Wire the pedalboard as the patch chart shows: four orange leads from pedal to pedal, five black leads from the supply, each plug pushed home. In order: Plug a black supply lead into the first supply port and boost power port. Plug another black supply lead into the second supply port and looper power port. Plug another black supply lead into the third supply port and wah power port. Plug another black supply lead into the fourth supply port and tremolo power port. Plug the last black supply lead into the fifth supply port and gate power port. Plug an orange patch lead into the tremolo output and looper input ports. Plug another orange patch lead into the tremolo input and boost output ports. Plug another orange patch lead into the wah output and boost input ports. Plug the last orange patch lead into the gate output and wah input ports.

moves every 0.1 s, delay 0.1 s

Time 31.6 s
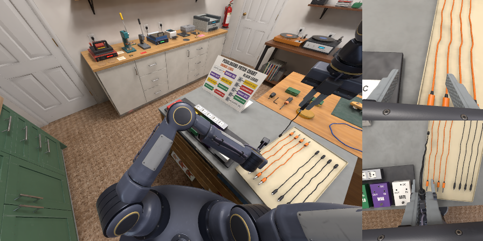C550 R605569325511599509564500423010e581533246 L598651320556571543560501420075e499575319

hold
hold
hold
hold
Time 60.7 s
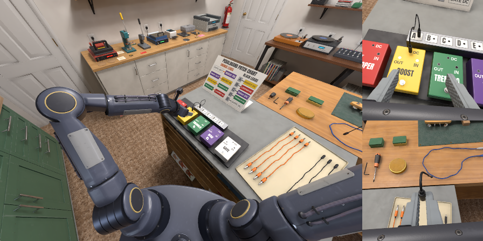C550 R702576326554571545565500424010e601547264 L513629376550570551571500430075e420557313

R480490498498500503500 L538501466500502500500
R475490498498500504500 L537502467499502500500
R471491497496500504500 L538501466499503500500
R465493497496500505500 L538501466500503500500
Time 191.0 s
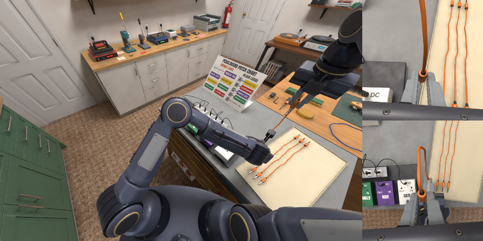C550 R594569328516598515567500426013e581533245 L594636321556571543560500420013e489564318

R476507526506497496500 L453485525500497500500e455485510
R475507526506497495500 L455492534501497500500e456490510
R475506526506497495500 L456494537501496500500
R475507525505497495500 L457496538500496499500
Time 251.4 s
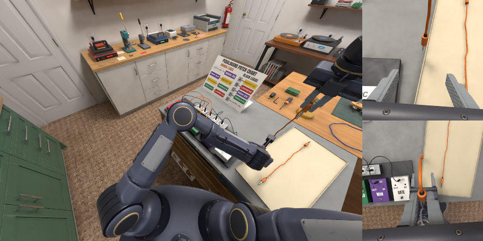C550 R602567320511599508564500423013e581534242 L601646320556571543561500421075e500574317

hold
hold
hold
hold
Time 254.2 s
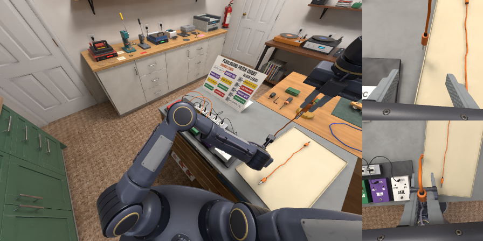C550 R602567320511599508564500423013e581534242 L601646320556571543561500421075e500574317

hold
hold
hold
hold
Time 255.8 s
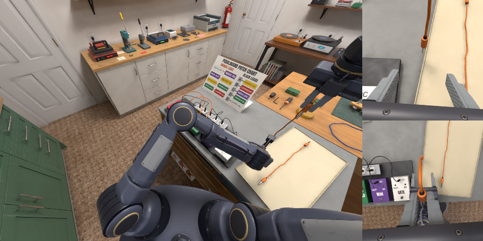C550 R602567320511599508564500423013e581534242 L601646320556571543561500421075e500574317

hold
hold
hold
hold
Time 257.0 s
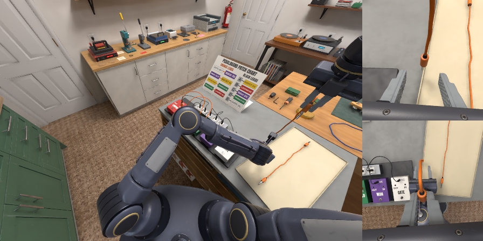C550 R602567320511599508564500423013e581534242 L609649326556571543560500420040e505581316

L511499508
hold
L501498501
hold
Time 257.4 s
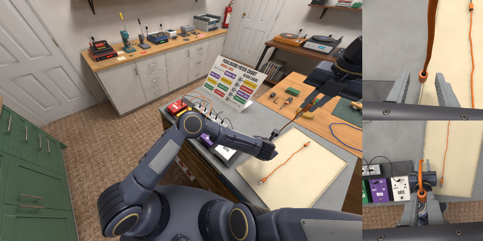C550 R602567320511599508564500423013e581533242 L614650329556571543560500420040e507583316

L499499499500500500460
hold
hold
hold
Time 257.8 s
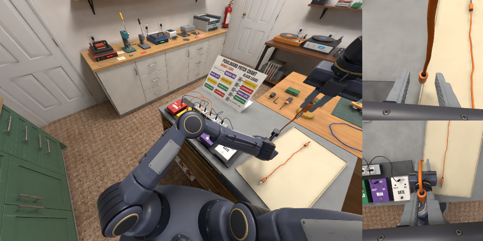C550 R602567320511599508564500423013e581534242 L614650329556571543560500420029e507583316

hold
hold
hold
hold
R495500502501499499500 L493493496
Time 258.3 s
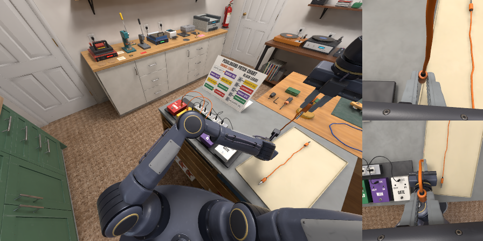C550 R602567320511599508564500423013e581534242 L614650329556571543560500420013e507583316

R492502506502499498500 L486486493e489489504
R489503509503498497500 L476477488e481481506
R487504512504498497500 L467471485
R484505515505497496500 L460467488
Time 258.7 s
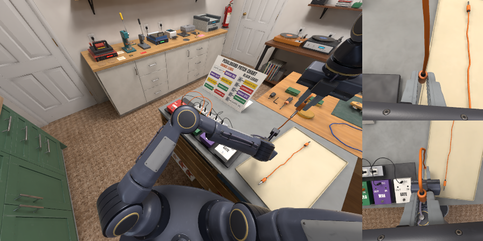C550 R598568324514598512566500425013e581534242 L605641325556571543560500420013e499575318

R482507518506497495500 L455469495500499500500
R480508521506497495500 L452476508
R478509522506497495500 L451484520500498500500e454483511
R478510523507496494500 L452491530
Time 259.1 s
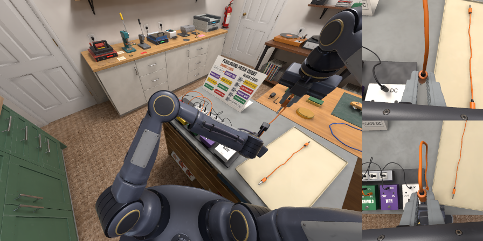C550 R591572333520596521569501428013e581533244 L586631328556570544561500421013e482563321

R478509523507496494500 L453494534500498500500
R479509522507496495500 L454495535500498500500
R478510521507496495500 L455495534500498500500
R479511521507497494500 L455495534500498500500e456496503
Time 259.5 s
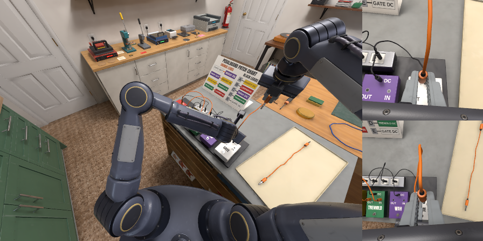C550 R582576342526591531573502432013e581533248 L567629343555570545563500423013e462559324

R478511522507497494500 L455495534500498500500e456497501
R478512522507496495500 L454495535500498500500e457498498
R479512521506496495500 L455495534500498500500e459498495
R480512520506497495500 L456495534500498500500e461499493
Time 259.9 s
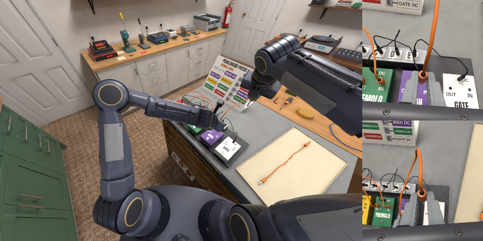C550 R574582352532586541577502436013e581534254 L549627357554570546565500424013e444558323

R479513521507497494500 L455495534501498500500e463501492
R480514521507497494500e499503521 L455494534501498500500e465503492
R480514520506496495500 L456494534500498499500e467505493
R481514520506496495500 L456496534500498499500e468508495
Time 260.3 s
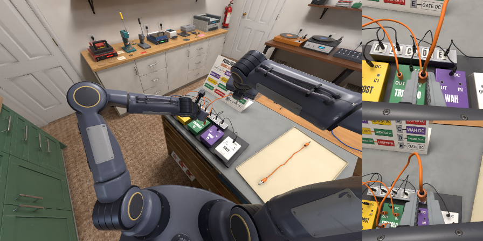C550 R566588361536579550580501440013e580535262 L530625372553570548567500426013e429559320

R480514520506496495500 L458498535501498500500e471512497
R481513519506497495500 L466507536501498500500
R484513517505498496500 L479518536500498500500
R486511515505498496500 L496528531
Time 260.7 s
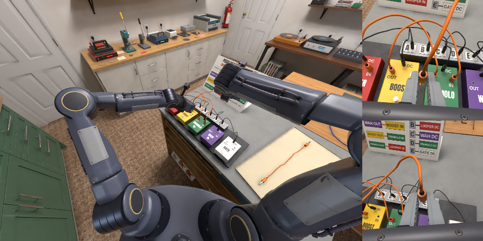C550 R558594370539572557582500443013e577536271 L517628388552570550569500428013e421566321

R489509511504498497500 L510532522
R491506508503498498500 L514528514
R494504506502498498500 L511519509
R496502503502499499500 L505510504
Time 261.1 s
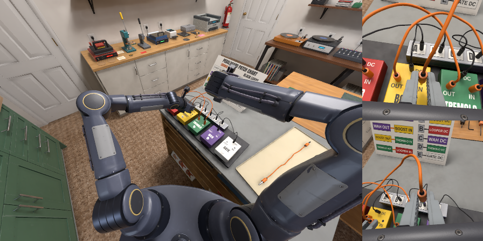C550 R554597374540568562584499445013e574537276 L520640395551570550570500428013e426573328

L502503500
hold
hold
hold
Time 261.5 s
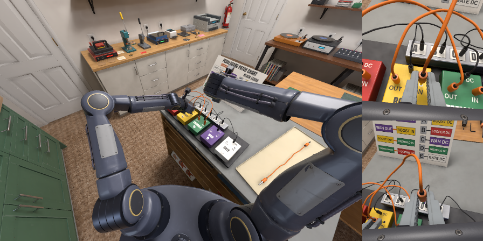C550 R554597375540567562584500446013e574537276 L521641396551570550570500428013e427573329

hold
R501500499 L501499499
R502500499
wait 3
L501503499e499506503
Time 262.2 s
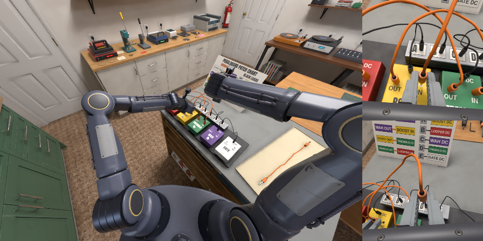C550 R554597375540567562584500446013e574537276 L521641396551570550570500428013e427573329

L501507499
L500508500
L500505499
L500505499
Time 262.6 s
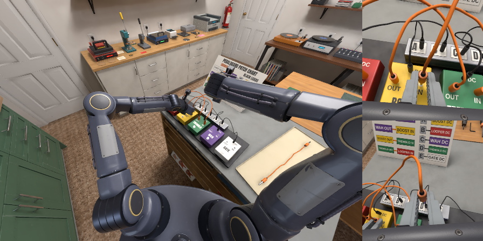C550 R554597375540567562584500446013e574537276 L521644396551570550570500428013e427575330

L500506498
L500508498
L500510498
L500513498
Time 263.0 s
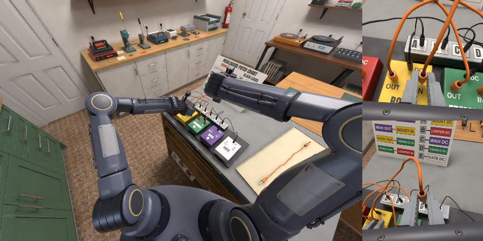C550 R554597375540567562584500446013e574537276 L521647396551569550570500428013e428576331

L499515498
L499516498
L499517497499500500500
L499516497
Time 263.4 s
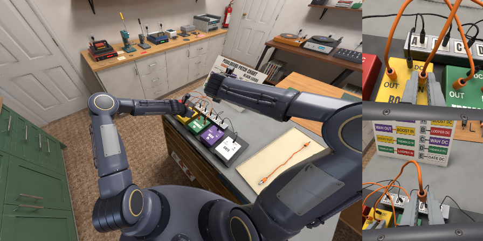C550 R554597375540567562584500446013e574537277 L521651396552568551570500428013e428577332

L499510497
L500503498
L500499498
hold
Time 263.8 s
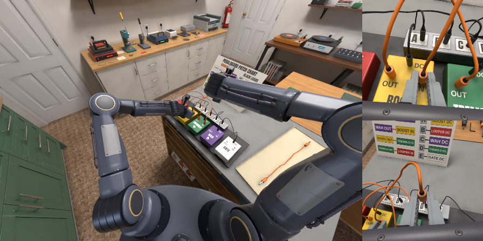C550 R554597375540567562584500446013e574537276 L521652396552569550570500428013e429578332

L500498498
hold
hold
L500498498500500500512
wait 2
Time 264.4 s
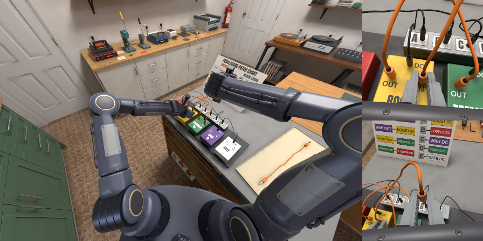C550 R554597375540567562584500446013e574537276 L521652396552569550570500428013e429577331

hold
hold
hold
hold
hold
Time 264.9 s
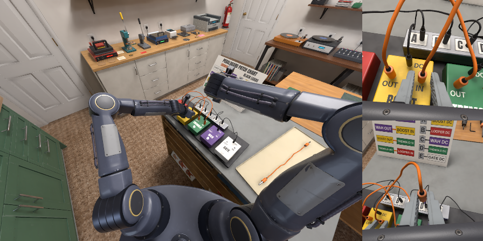C550 R554597375540567562584500446013e574537276 L521651396552569550570500428025e429577332

R501507495499502500500 L497495496
R503517492499504500500 L493490492
R504531487498506501500 L488483487
R504541483498507502500 L486478484
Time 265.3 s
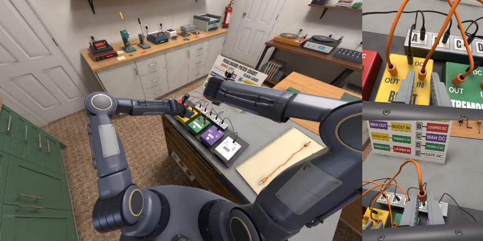C550 R555605372543568559581499442013e574538278 L518648393552569550570500428025e426574329

R500546480498506501500 L483470482e481482481
R493546479499504501500 L480465481e478481477
R487542482 L475465483499499501500e477481473
R486540485 L470469486499497501500e478482472
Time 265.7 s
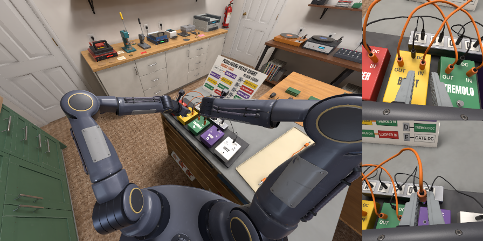C550 R553624365546570555577500436013e571540284 L510634386551569550570500429025e417565319

R489539489 L464477492499495501500e479485473
R493535493 L464487497500494501500e482490477
R497531496 L470494500500494501500
R500522498 L481497500499496500500
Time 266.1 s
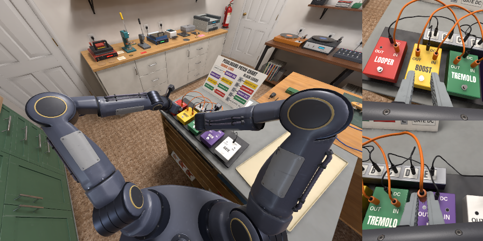C550 R550639362546570555577499436013e567544293 L496628385546570554576500434025e410560309

R501512499 L490498500
R501504499500501500500 L497499500500499500500
hold
hold
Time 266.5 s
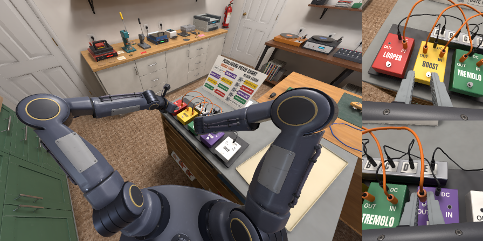C550 R550642362546570555577500436013e566545295 L493627385545571554577500436025e409559307

R500501499
R500503498
R500504498
R500504499
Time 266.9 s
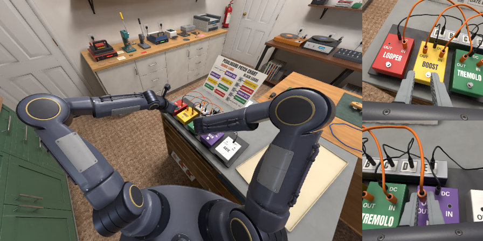C550 R550643361546570555577499436013e565546296 L493627385545571554577500436025e409559307

R500505499
R500506499
R500509498
R500511498
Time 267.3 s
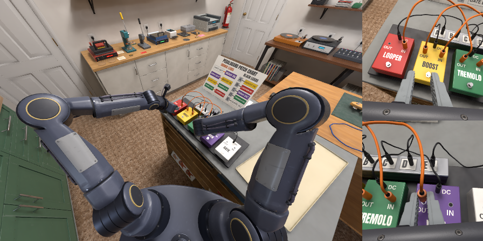C550 R549646361546570555577499436013e564547298 L493627385545571554577500436025e409559307

R500512498
R500514498
R500515498
R500517497
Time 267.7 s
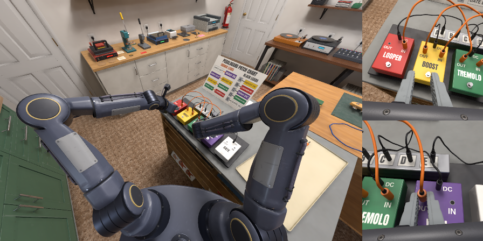C550 R549650362547568556577500436013e563549301 L493628385545571554577500436025e409559308

R499515497
R499508497
R500503497
R500499498
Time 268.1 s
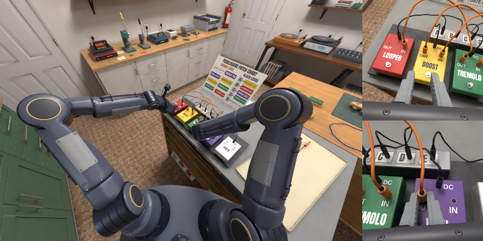C550 R549652362547568556577500436013e562550302 L493628385545571554577500436025e409560308

R500498498
hold
hold
R500498498500500500512
hold
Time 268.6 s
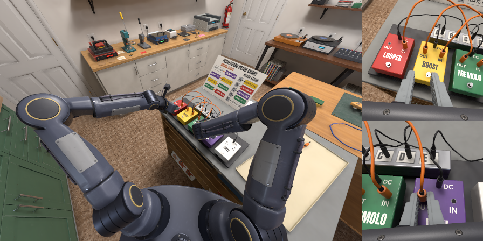C550 R549652361546570555577500436013e563550301 L493627385545571554577500436025e409559307

hold
hold
hold
hold
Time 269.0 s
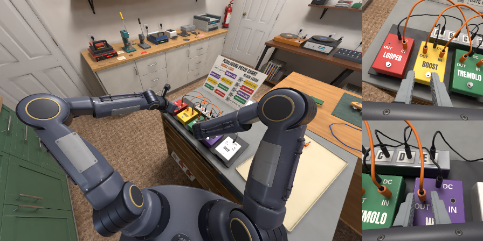C550 R549652361546570555577499436025e563550301 L493628385545571554577500436025e409559307

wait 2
R497494495
R493486489
R488476484e503488485
R485469481
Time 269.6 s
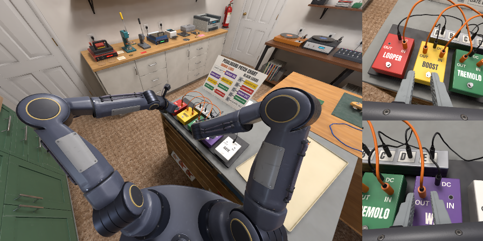C550 R546646358546570555577500436025e563547297 L493628385545571554577500436025e409559307

R485460481
R487453480499500501500
R496454477497501504500
R506462473494502507500
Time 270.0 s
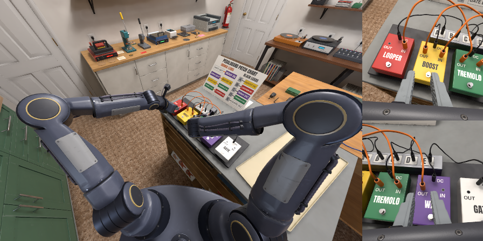C550 R541628349544572554577500436025e567538283 L493627385545571554577500436025e409559307

R521479472491503510500
R533495473489504513500
R539504474488505514500
R539506474487505514495
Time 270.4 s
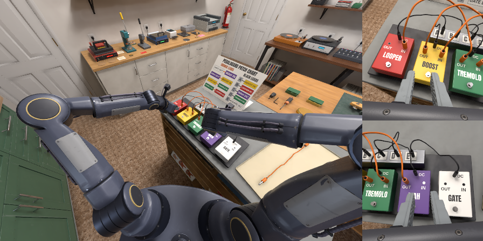C550 R553624338533585540573504432025e578534264 L493627385545571554577500436025e409560307

R538506474487504515500
R538505474487504515500
R538505473487504515500
R537504474488504514500
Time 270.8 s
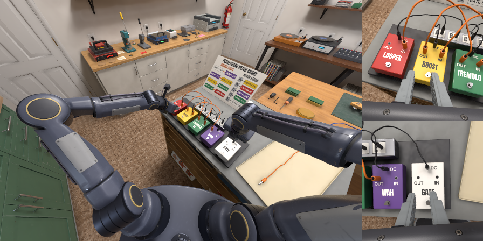C550 R569627328515597521568506426020e582534249 L493627385545571554577500436025e409560308

R536504475488504514500
R537504474487504514500
R536504474487504514500
R538503473487504514500
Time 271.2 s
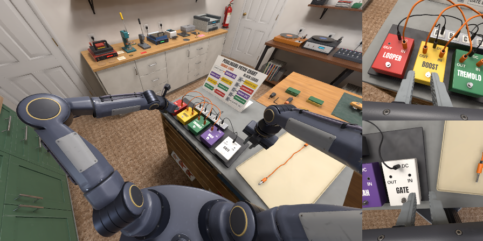C550 R584628317495600504562506421020e582534245 L493627385545571554577500436025e409560308

R537503474488504514500
R537503474488504514500
R536503475488504514500
R536504475487504514500
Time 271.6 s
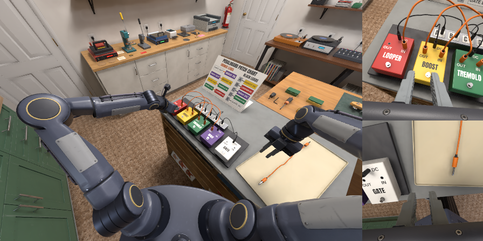C550 R599630307474596488556505417020e586536251 L493627385545571554577500436025e409560308

R534508475487504515500
R530515478488503515500
R524527481488503514500
R518537485489502514500
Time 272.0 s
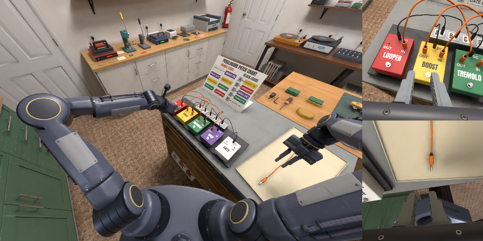C550 R612636298453584474551501414020e597543264 L493627385545571554577500436025e409559308

R511544490491501513500e535537531
R504544495493500510500
R499535497495500507500
R498525498497500504500
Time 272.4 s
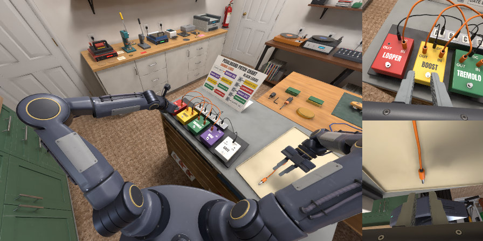C550 R615654295440572465550500413020e609558275 L493627385545571554577500436025e408559307

R499512498
R499503498500500500500
R499499499
hold
hold
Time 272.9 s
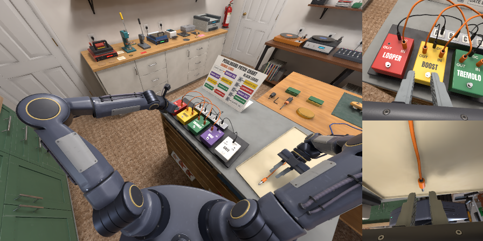C550 R615657295439571464550500413020e611560277 L493627385545571554577500436025e408559307

hold
R499499499
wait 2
R495501497
R491504495
R486508492
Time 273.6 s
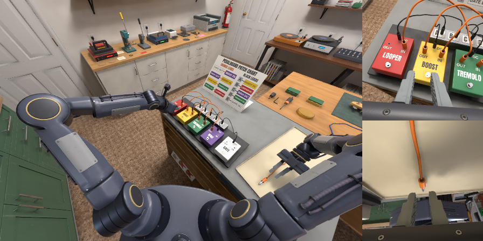C550 R613658294439571464550500413020e611560276 L493627385545571554577500436025e408559307

R483510490
R485513491
R489515493
R494515496
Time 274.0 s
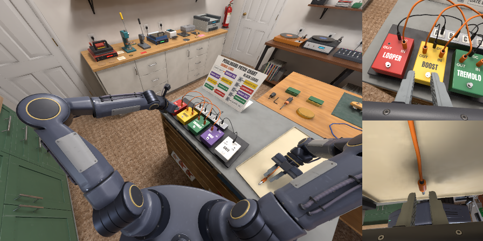C550 R607663291439571464550499413020e611560276 L493627385545571554577500436025e409559307

R498511498
R499506499
R500502499
hold
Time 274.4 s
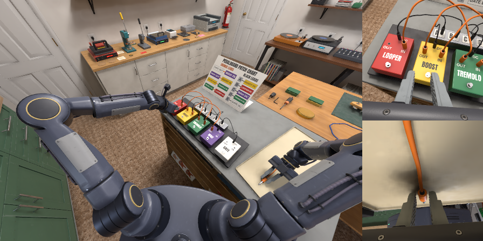C550 R607667290439571464550500413020e612562277 L493627385545571554577500436025e408559307

R500499499500500500480
hold
hold
hold
hold
